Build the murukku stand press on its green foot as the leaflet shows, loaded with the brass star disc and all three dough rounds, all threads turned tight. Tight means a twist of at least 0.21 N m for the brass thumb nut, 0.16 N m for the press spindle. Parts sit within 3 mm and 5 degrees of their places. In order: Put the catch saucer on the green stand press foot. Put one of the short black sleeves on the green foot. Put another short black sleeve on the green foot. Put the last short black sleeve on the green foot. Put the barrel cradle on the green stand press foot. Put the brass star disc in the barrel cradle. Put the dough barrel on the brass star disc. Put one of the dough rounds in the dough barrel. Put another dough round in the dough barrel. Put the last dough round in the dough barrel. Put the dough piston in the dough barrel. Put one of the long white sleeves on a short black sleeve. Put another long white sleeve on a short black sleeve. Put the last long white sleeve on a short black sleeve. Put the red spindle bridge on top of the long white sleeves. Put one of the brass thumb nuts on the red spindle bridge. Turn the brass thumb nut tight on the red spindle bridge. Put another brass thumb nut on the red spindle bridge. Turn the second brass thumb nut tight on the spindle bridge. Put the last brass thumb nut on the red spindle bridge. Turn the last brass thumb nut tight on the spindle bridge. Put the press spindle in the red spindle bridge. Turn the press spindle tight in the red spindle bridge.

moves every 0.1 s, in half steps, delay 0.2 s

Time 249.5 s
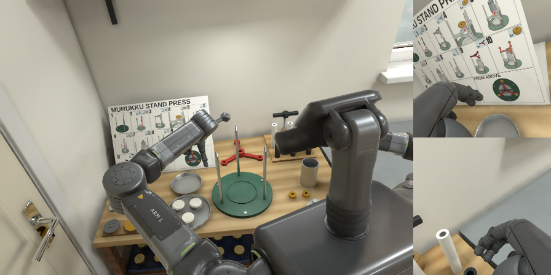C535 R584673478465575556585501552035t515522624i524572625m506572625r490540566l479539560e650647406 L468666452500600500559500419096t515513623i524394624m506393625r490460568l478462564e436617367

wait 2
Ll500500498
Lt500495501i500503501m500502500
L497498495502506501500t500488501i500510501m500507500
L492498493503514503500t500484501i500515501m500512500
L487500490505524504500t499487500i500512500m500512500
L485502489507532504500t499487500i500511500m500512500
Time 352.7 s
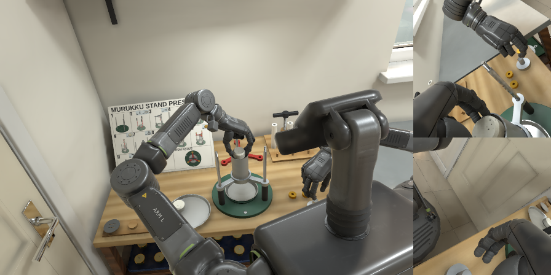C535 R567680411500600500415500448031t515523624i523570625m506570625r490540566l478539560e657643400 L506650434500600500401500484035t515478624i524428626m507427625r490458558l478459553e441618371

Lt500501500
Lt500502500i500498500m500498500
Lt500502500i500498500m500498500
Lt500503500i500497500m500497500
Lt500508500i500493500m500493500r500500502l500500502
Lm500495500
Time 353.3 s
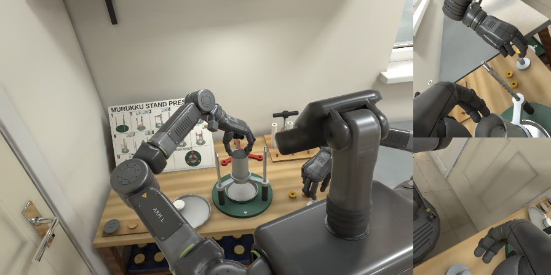C535 R567680411500600500415500448031t515523624i523570625m506570625r490540566l478539560e657643400 L506649434500600500401500484042t515481625i524424626m507423625r490458558l478459553e441618371

Li499496500r500501506l501503503
Ll501502503
Lr500501505l501501503
Lr500500502l500500502
Lr500500502l500500502
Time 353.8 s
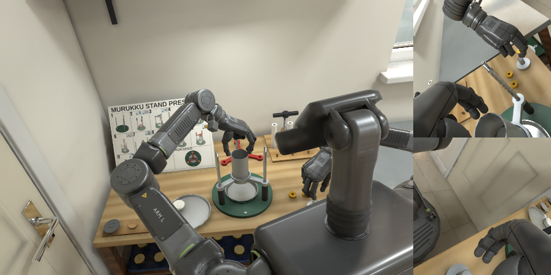C535 R567680411500600500415500448031t515523624i523570625m506570625r490540566l478539560e657643400 L506649434500600500401500484053t515488625i524419626m507419625r490460565l479461557e441618371

hold
hold
L499476496
L497458497t500502500i500498500m500497500l500500501
L481456500500498500500
R499498497 L460474502500496500500
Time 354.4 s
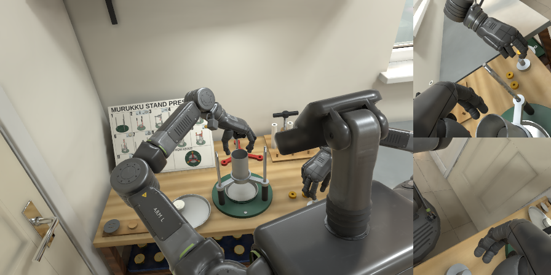C535 R567680411500600500415500448031t515523624i523570625m506570625r490540566l478539560e657643400 L506645434500600500401500484054t515488625i523418626m507418625r490459566l479461559e441616371

L430496503500490500500e472500477
L409516503500486500500e460508467
L402534499500482500500e452518458
L407546490500478500500e448526450
L414560480500474500500e445532443
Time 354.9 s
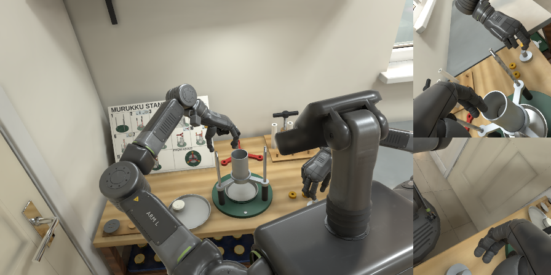C535 R566680411500600500415500448031t515523624i523570625m506570625r490540566l478539560e657643400 L489646436500600500403500474057t515489625i524417626m507416625r490459566l479461560e434617365

L425568472500470500500
L435578465500466500500
L441582461502464501500
L440580463502464501500
L435578465500466500500e467526431
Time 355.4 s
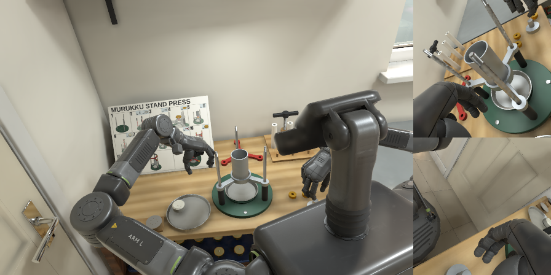C535 R567680411500600500415500448031t515523624i523570625m506570625r490540566l478539560e657643400 L470665429500600500414500449057t515489625i524417626m507416625r490459566l479461560e420626348

L429570472500470500500e475520440
L427562477500476500500e481518448
L438548485500482500500
L452532491500488500500
L474516496
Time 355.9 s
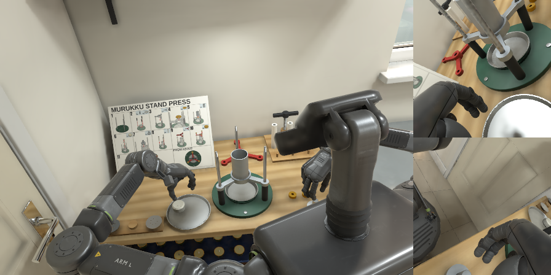C535 R566680411500600500415500448031t515523624i523570625m506570625r490540566l478539560e657643400 L452683422500600500429500429057t515489625i524417626m507416625r490459566l479461560e413632333

hold
hold
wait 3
L503496499
hold
L503498499
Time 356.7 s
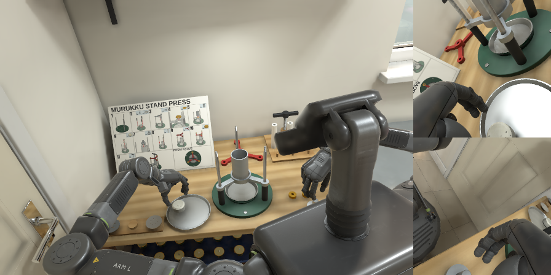C535 R566680411500600500415500448031t515523624i523570625m506570625r490540566l478539560e657643400 L449685422500600500431500428057t515489625i524417626m507416625r490459566l479461560e413633331

hold
hold
hold
L501512498500498500500
L503528499
L503538499
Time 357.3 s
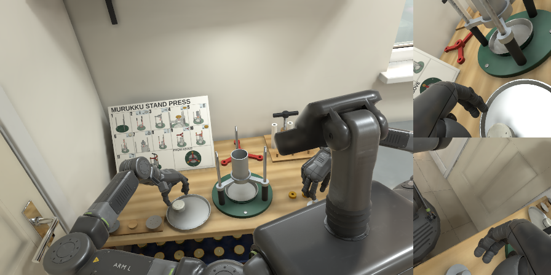C535 R566680411500600500415500448031t515523624i523570625m506570625r490540566l478539560e657643400 L449686422500600500431500427057t515489625i524417626m507416625r490459566l479461560e413633331

L500538500
L498530499
L501522498
L501512498
hold
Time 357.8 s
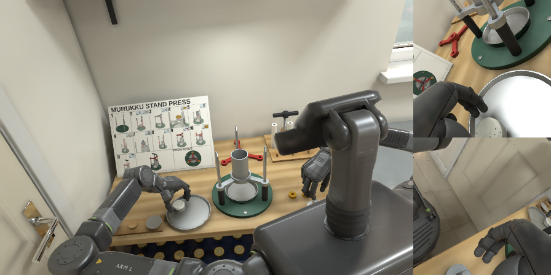C535 R566680411500600500415500448031t515523624i523570625m506570625r490540566l478539560e657643400 L449695422500600500432500427057t515489625i524417626m507416625r490459566l479461560e413637332

hold
Lt500497500i500502500m500503500
Lt500491500i500508500m500508500
Lt500488500i500511500m500512500
Lt500499500i500501500m500501500
Lt500495499i500502499m500502499r500500498l500499498
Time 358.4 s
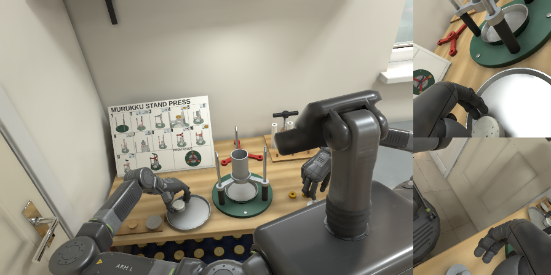C535 R566680411500600500415500448031t515523624i523570625m506570625r490540566l478539560e657643400 L449695422500600500432500427042t515482625i524424626m507424625r490459566l479461560e414638332

Lt501493499i500502499m500502499r500500497l501500497
Li500504499m500504499l501499497
Lt500494499m500504499r500500497l501499497
Lt500494499i500504500m499504500r500500497
Ll500500498
Lt500494499r500500497l500500498
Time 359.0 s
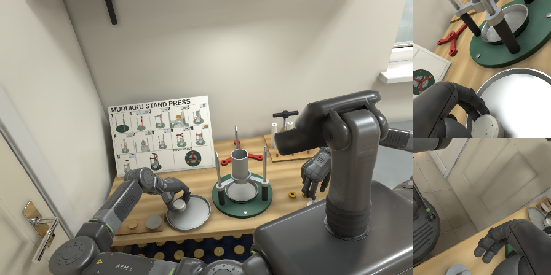C535 R566680411500600500415500448031t515523624i523570625m506570625r490540566l478539560e657643400 L449695422500600500432500427040t515480624i524425625m507425625r490459562l479460556e414638332

Lt500493499i499504499m500504499l500500498
L501486498
L501468498m500504499r499499498l500499499
L508448502
L518434510e502470513
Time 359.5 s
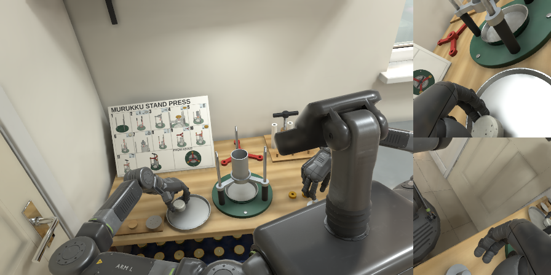C535 R566680411500600500415500448031t515523624i523570625m506570625r490540566l478539560e657643400 L449694422500600500432500427038t515479624i523426625m506426625r490459559l479460553e413637332

L534424519e507464525
L548418528
L559416531
L565418533
L566420529
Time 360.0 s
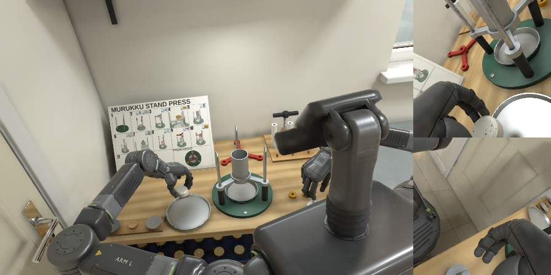C535 R566680411500600500415500448031t515523624i523570625m506570625r490540566l478539560e657643400 L457676427500600500432500427037t515479624i523427625m506427625r490459558l479459552e416629339

L569420526e527458548
L571422522e529454547
L576424519e533458548
L579428516e536458545
L582430511
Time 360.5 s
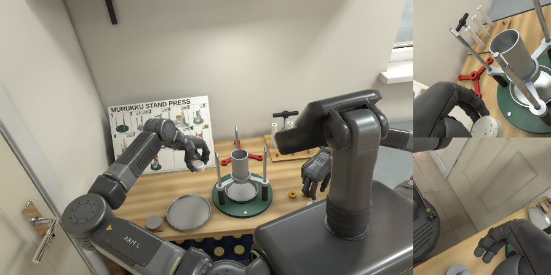C535 R566680411500600500415500448031t515523624i523570625m506570625r490540566l478539560e657643400 L477654435500600499432500427036t515478624i523427625m506427625r490459558l478459552e423618352

L587440504
L592452495
L589470490
L576494486e528480523
L553518485
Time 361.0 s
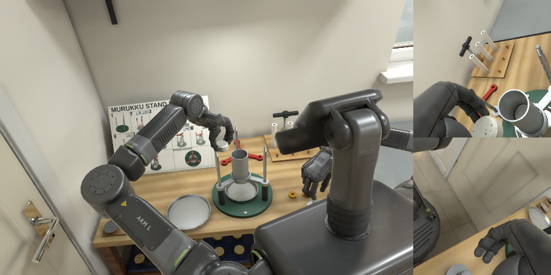C535 R567680411500600500415500448031t515523624i523570625m506570625r490540566l478539560e657642400 L498641436500600500432500427036t515478624i523427625m506427625r490459558l478459552e433609362

L526532489
L508538494
L499534497
L497524497t499494499i500503500m500504499r500499499
hold
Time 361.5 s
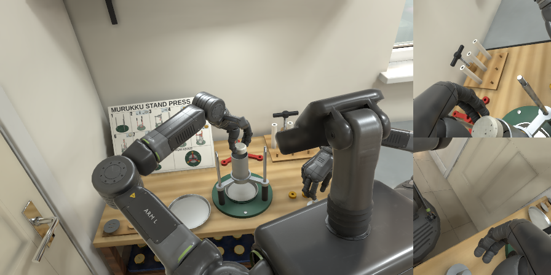C535 R567680411500600500415500448031t515523624i523570625m506570625r490540566l478539560e657643400 L507647434500600500432500427036t515478624i523427625m506427625r490459558l478459552e435611364

hold
hold
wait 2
L497498497
hold
hold
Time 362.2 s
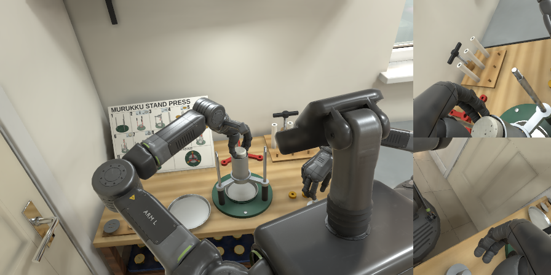C535 R567680411500600500415500448031t515523624i523570625m506570625r490540566l478539560e657642400 L507650434500600500432500427035t514478624i523428625m506427625r490458557l478459552e434611364

hold
Lt500497500i500501500m500502500
Lt500501500i500499500m500500501
Lm500499500
Lt500502500i500498500m500498500
Lt500502500i500497500m500497499
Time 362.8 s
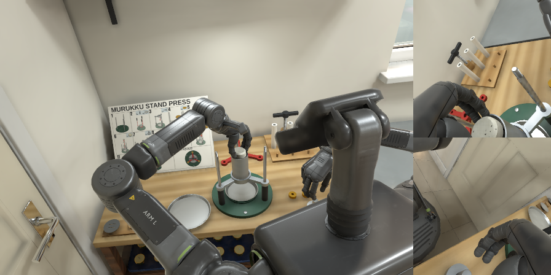C535 R567680411500600500415500448031t515523624i523570625m506570625r490540566l478539560e657642400 L507650434500600500432500427038t514480624i523427625m506426625r490458557l478459552e434612364

Lt500503500i500497500m500497500
Lt501507500i500494500m500494500r500501504l500502502
Ll501502503
Li500496500l500501505
Lr500500502
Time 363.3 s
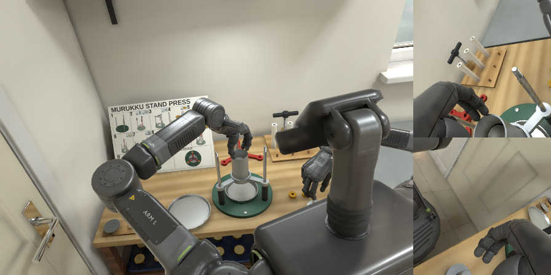C535 R567680411500600500415500448031t515523624i523570625m506570625r490540566l478539560e657642400 L507650434500600500432500427050t514486624i523420625m506420625r490459560l479461554e434612364

Lm500499500r500500502l500500503
Lr500500502
Lr500500502l501500502
Lr500500502
hold
Lr500501501
Lr500501501
R499500497 L499494497
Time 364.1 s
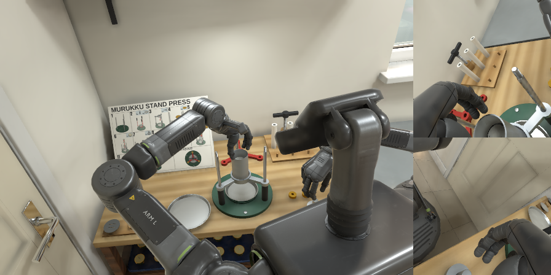C535 R567680411500600500415500448031t515523624i523570625m506570625r490540566l478539560e657642400 L507650434500600500432500427053t515487624i523419625m506419625r490460565l479461560e434612364

R501514498 L499474497
R504528499 L495452494502498501500t500497500i500503500m500503500
R504536499 L483440482502490501500i500501500m500501500e493466481
R503536499t500503500i500498500m500498500 L466440466500482500500t501491500i500504500m500504500r500500499l500500499e478460462
R499530497i500499500m500499500 L447444450500478500500t500497500r500500501l500501500
R499522497t500509498i500497499m500497499r500500498l501500498 L431452439500476500500t500494500i500504500m500504500r500500499l500500499
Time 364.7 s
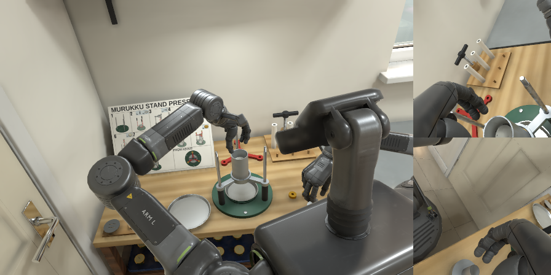C535 R567687411500600500415500448031t515524624i523570625m506569625r490540566l478539560e657644399 L504639431500600500437500423047t515483624i523421625m506421625r490460565l479461560e432605360

R499512497t500504500i500496500m500496500r500500501l501500500 L423464432500476500500t500502500i500501500m500501500r500500501l500500501
R499504497t500508500i500491500m500491500r500500501 L421480429500474500500t500502500
Rt500501501i500491501m500491501r500500501l500500501 L420498429498472499500e453504410
Rt500503500i500496500m500495500 L420512429498472499500
Rm500499499 L423520432499472502500l500500499
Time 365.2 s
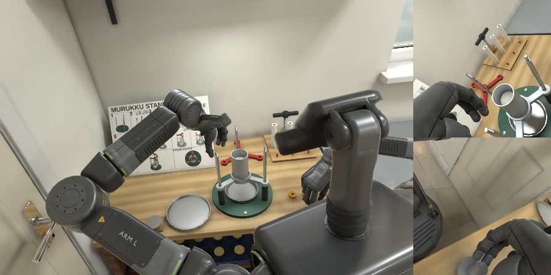C535 R567691411500600500415500448014t515532624i524561625m506561626r490540566l479539560e658645399 L485632415500600501456501410043t515482624i523424625m506424625r490460566l478461560e420603339

Rt501509497i500498499m500498498r500500498l500500498 L430524434499472502500
Rt501516495i499495498m500494497r500500497 L444518445498478499500
Rt501516494i499494497m499492496r500500497l501500497 L459510458498486499500
Rt500512496i499495498r500500497 L477504478
Rt500510497i499496499m500492497r500500497l501501497 L492500493499498502500
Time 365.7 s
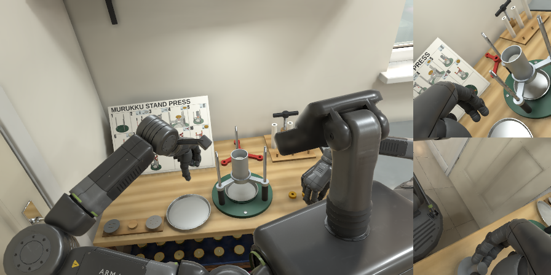C535 R567691411500600500415500448009t516535623i523558624m506561625r490540564l479539558e657645399 L468637400500600500476500403044t515483624i523424625m506424625r490460566l478461559e412610319

Rr500500497
Rr500500497l500500498 L503498499
Rr500501497l500500498
L501498498
Ri500497499r500501498l500501498
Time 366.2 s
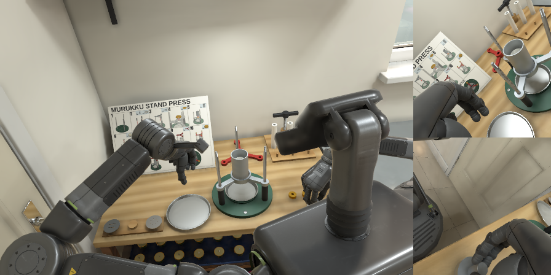C535 R567691411500600500415500448009t516535624i523558624m506561625r490541559l479540553e657645399 L467637399500600500477500403044t515483624i523424625m506424625r490460566l478461559e412610318

R500486500
R498466499
R489442503t499511497r499501499l500501499
R473422506500502500500e475490532
R457408512500506500500t499513496m499491496r500501499e460490546
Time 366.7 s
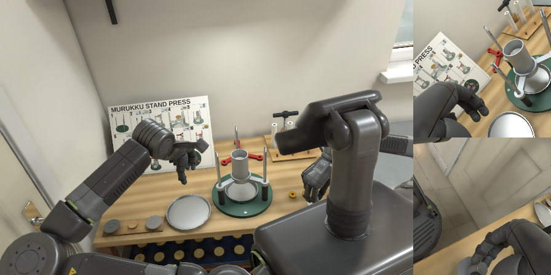C535 R566685411500600500415500448009t516535624i524557624m507561625r490541557l478541552e657644400 L467637399500600500477500403044t515483624i523424625m506424625r490460566l478461559e412610318

R443406514500508500500t500515495i499496499m499490496r500501499
R438404512500510500500t500516494i499495498m499489495
R438404510500512500500
R443402507500514500500t500517494i499493498m500487495
R448398505500514500500t500516494r500501500
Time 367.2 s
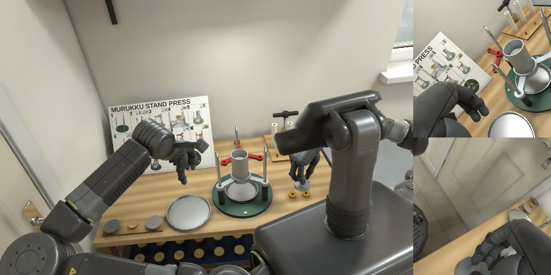C535 R551659415500600500410500456008t516536624i524557624m505561625r490543556l478542551e642641414 L467637399500600500477500403044t515483624i523424625m506424625r490460566l478461559e412610318

R453396502502514501500e439448540
R457396503502514501500e444442533
R453398508500516500500
R448404513500516500500
R437420522500518500500i498496498
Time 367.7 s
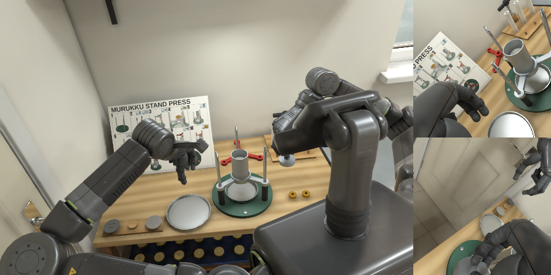C535 R540635417500600500406500467007t516536624i524556624m506561626r490543556l478542551e626628424 L467637399500600500477500403044t515483624i523424625m506424625r490460566l478461559e412610318

R427444534500518500500
R418478541502518501500t499515494
R414508548501518503500
R417536550501518503500t499516494i499494498m499487494
R424556548502518501500e452514506
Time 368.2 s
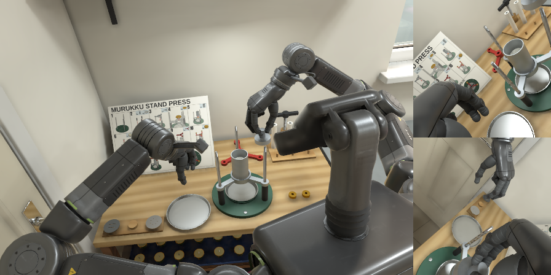C535 R518625427500600499401500484008t515536624i523557624m506561626r490543556l478542551e607619429 L467637399500600500477500403044t515483624i523424625m506424625r490460566l478461559e412610318

R443562535502518501500e472520504
R468558521501516503500e489524503
R489542509501512503500e504522501
R499520502
hold
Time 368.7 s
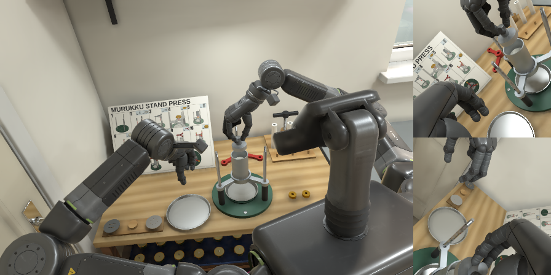C535 R507638434500600499400500496008t515536624i523556624m505561626r490543556l478542551e600624430 L467637399500600500477500403044t515483624i523424625m506424625r490460566l478461559e412610318

R503500499
hold
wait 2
R504498499
hold
R504498499
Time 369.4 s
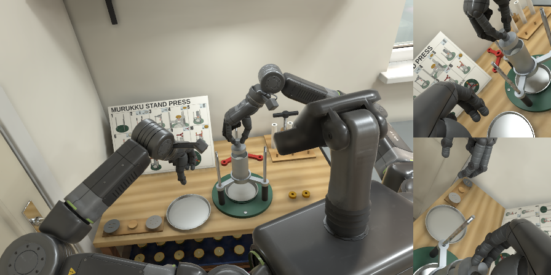C535 R507639434500600500400500497008t515536624i523556624m505561626r490543556l478542551e600624430 L467637399500600500477500403044t515483624i523424625m506424625r490460566l478461559e412610318

Ri499496498m500486493
hold
hold
R504510495501500503500
R504524493501500504500
R504532495501500504500
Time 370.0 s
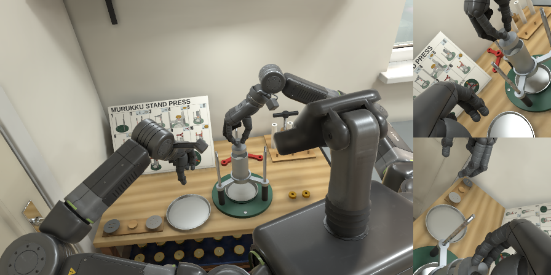C535 R507639434500600500400500497008t515536624i523556624m505560625r490543556l478542551e601625430 L467637399500600500477500403044t515483624i523424625m506424625r490460566l478461559e412610318

R503532499
R503532499
R503530499
R503518499
hold
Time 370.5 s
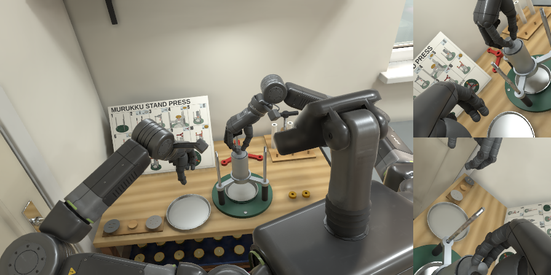C535 R507648434498600500400498497008t515536624i523556624m505560625r490543556l478542551e604631429 L467637399500600500477500403044t515483624i523424625m506424625r490460566l478461559e412610318

hold
Rt499512496i499497499m500490495
Rt499504499i500499500m500496499
R503498499t500499500i500501500m500501500
Rt500499500i500501500m500501500
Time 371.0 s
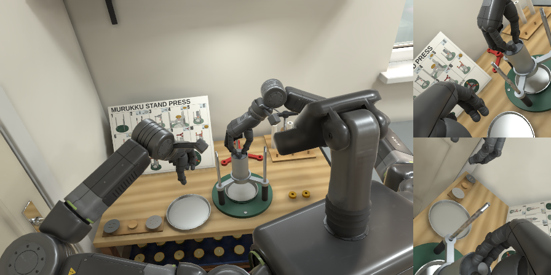C535 R507650434498600501400498497008t515535624i523557624m505561625r490543556l478542551e604632429 L467637399500600500477500403044t515483624i523424625m506424625r490460566l478461559e412610318

Rt500499500i500502500m500502500
Rt500498500i500503500m500502500
Rt500494499i500507500m500505499r500499501l500499501
Rt500494500i500507501m501504500r500500503l501498503
Rm501503500r500499504l501498505
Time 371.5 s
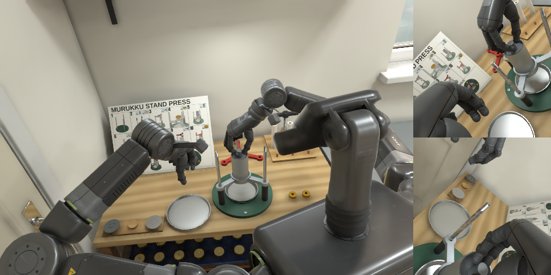C535 R508650434498600501400498497016t515531624i523561624m505565625r490543556l478541551e604632429 L467637399500600500477500403044t515483624i523424625m506424625r490460566l478461559e412610318

Ri500503501r500499503l500500504
Rr500497504l500500502
Rt500499500r500498504l500500502
Rr500498503
Rr500500502l500500502
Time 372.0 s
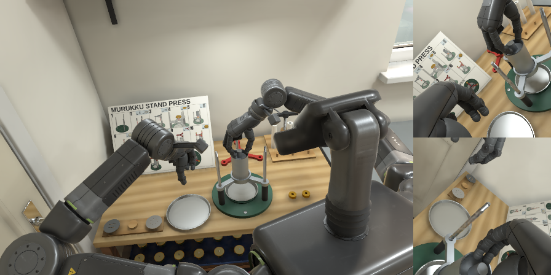C535 R508650434498600501400498497025t515527624i523567625m506568626r490540563l478539557e604632429 L467637399500600500477500403044t515483624i523424625m506424625r490460566l478461559e412610318

Rr500500502
Rl500500502
R503486499t500497501i500503500m500502500
R503462499r500501501l501500501
R510450507500502500500t500496500i500505500m500504500
R526452523500506500500t500497500
R547468544500508500500
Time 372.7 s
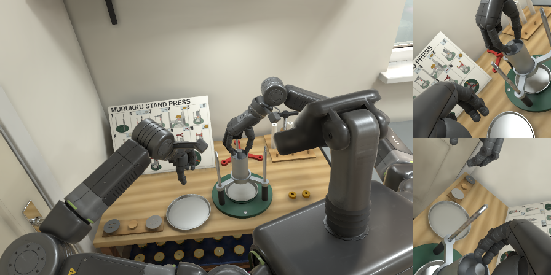C535 R508645434497600501400497497031t515524625i523570625m506569626r490540566l479539560e603629429 L467637399500600500477500403044t515483624i523424625m506424625r490460566l478461559e412610318

R564480564500508500500t500499500e542490494
R572494577500508500500
R572504583500508500500
R570516585501508498500
R565524587501508498500
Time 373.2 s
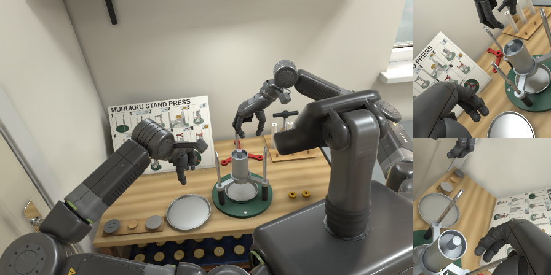C535 R521640449498600501400498504036t515522625i523573625m506572626r490540566l479540560e613627428 L467637399500600500477500403044t515483624i523424625m506424625r490460566l478461559e412610318

R559532587501508498500
R553538586501510498500
R550542587501512498500
R548546588501512498500e493506502
R544544587501512498500e484502503
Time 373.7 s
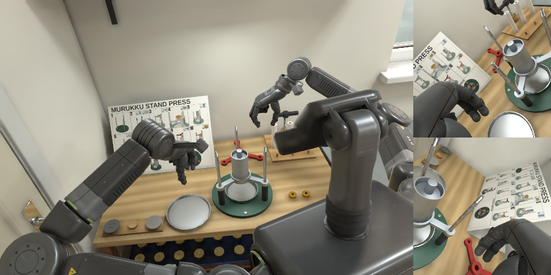C535 R537648472499600500401499512036t515522624i523573625m506572626r490540566l479540560e616631427 L467637399500600500477500403044t515483624i523424625m506424625r490460566l478461559e412610318

R542538586501512498500e473500506
R537534575501512498500e471500506
R532526560e469496505
R520514536502504501500
R510504516
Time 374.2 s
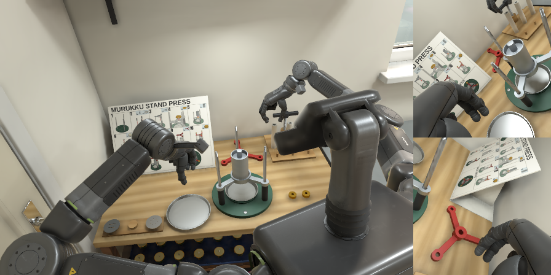C535 R548659493500600499402500522036t515522624i523573625m506572626r490540566l479540560e610631429 L467637399500600500477500403044t515483624i523424625m506424625r490460566l478461559e412610318

hold
hold
hold
hold
hold
hold
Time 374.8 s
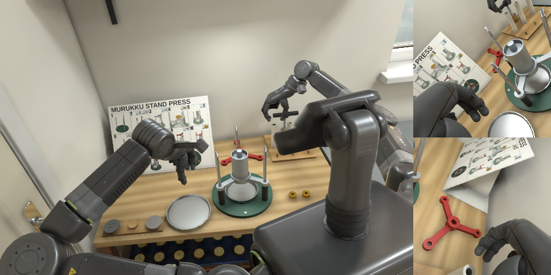C535 R549660497500600500403500523036t515522624i523573625m506572626r490540566l479540560e609631429 L467637399500600500477500403044t515483624i523424625m506424625r490460566l478461559e412610318

R499496497
hold
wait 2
R501512498
R501528498
R501540498
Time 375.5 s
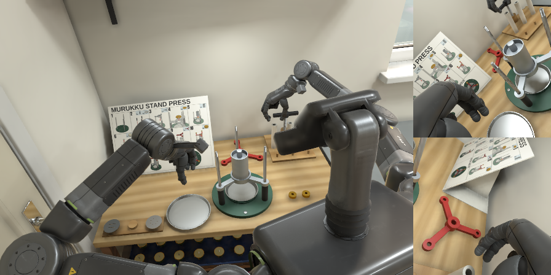C535 R549661497500600500403500523036t515522624i523573625m506572626r490540566l479540560e609631429 L467637399500600500477500403044t515483624i523424625m506424625r490460566l478461559e412610318

R501538498t500503500i500497500m500497500
R501530496t500505499i500498499m500498499
R501522496t501517496i499492498m500492497r500500498l500500498
R501512498t500502500i500499500m500499500r499500500l500499500
Rt501510498i500495500m500495499r500500498l500500499
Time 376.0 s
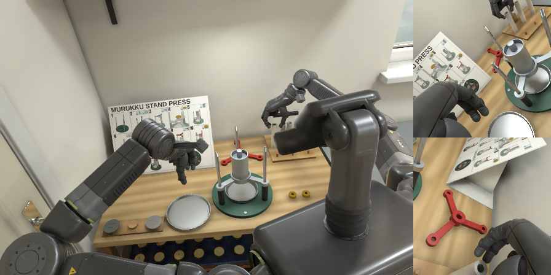C535 R549670497500600500403500523025t515529623i523569624m506568624r490540566l479540559e610636428 L467637399500600500477500403044t515483624i523424625m506424625r490460566l478461559e412610318

Rt500493502i501501501m500502501r500500501l500500501
Rt500497501m500499501
Rt499495501i500497500m500502501
Ri500496500
Ri500496500
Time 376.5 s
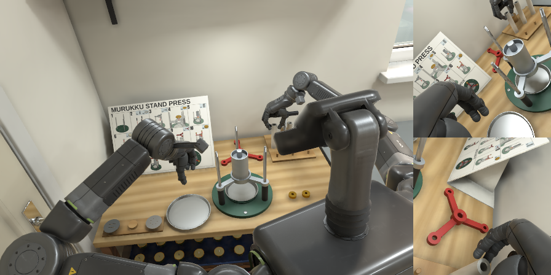C535 R549671497500600500403500523023t515528624i524567625m506567625r490540566l479539560e610636428 L467637399500600500477500403044t515483624i523424625m506424625r490460566l478461559e412610318

Ri500496500
Rt501508498i500498499m500496498r500500499
Rt503525491i498490496m500487495r500500497l500500498
Rt500502501i500499501m500496501r499500500l501500500
Rt500500501i500500501m500500501r500500501
